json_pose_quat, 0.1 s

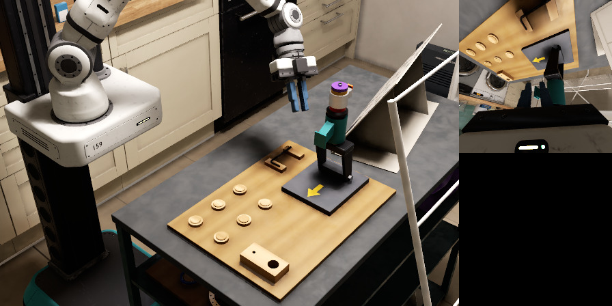R 545 318 211, 52 -35 -78, 41 90 -14, 16. Base. Camera 1266 -724 969, -55 60 -58, 74 67 -2
{"arm": {"position": [0.545, 0.318, 0.211], "rotation": [0.306, 0.178, 0.926, -0.133], "gripper": 0.016}, "base": [0.000, 0.000, 0.000]}

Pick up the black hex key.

{"arm": {"position": [0.534, 0.318, 0.190], "rotation": [0.308, 0.041, 0.938, -0.157]}}
